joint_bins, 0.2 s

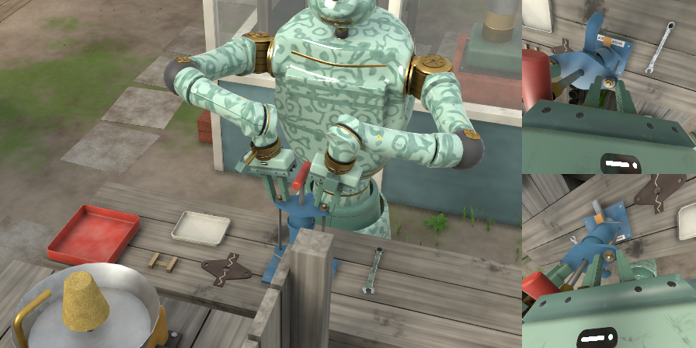R joints 116 23 -95 90 -101 95 46, 533 -37 246, -2 22 -98, -15 -97 -21, 26. L joints 100 27 -72 94 133 -118 -72, 531 78 246, -1 -20 -98, -2 98 -20, 26. Torso joints 222. Base. Camera 1803 385 1316, -75 -28 -60, -33 94 -2

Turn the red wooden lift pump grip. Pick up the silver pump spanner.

131 129 129 128 129 131 127 60 132 129 128 127 133 126 129 60 128 128 128 128
